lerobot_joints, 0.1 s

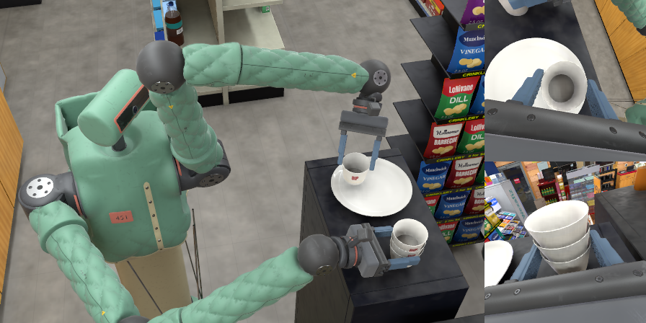R joints 88 -15 -57 75 -103 42 0, 680 564 46, 8 98 -17, 100 -8 0, 72. L joints 163 -15 103 116 58 95 -120, 445 552 84, 56 -37 -74, -56 -83 0, 66. Torso joints 832. Camera 1289 32 1101, -67 18 -72, 30 95 -3
{"right_j1.pos": 87.7, "right_j2.pos": -15.3, "right_j3.pos": -56.7, "right_j4.pos": 74.7, "right_j5.pos": -103.3, "right_j6.pos": 41.7, "right_j7.pos": 0.2, "right_grip.pos": 65, "left_j1.pos": 163.2, "left_j2.pos": -14.8, "left_j3.pos": 103.4, "left_j4.pos": 116.5, "left_j5.pos": 58.3, "left_j6.pos": 94.8, "left_j7.pos": -119.5, "left_grip.pos": 60, "t1.pos": 832.1}

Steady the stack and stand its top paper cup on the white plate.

{"right_j1.pos": 87.8, "right_j2.pos": -15.3, "right_j3.pos": -56.8, "right_j4.pos": 74.7, "right_j5.pos": -103.3, "right_j6.pos": 41.8, "right_j7.pos": 0.3, "right_grip.pos": 63, "left_j1.pos": 163.0, "left_j2.pos": -14.8, "left_j3.pos": 103.4, "left_j4.pos": 116.9, "left_j5.pos": 58.2, "left_j6.pos": 94.5, "left_j7.pos": -120.0, "left_grip.pos": 58, "t1.pos": 832.0}
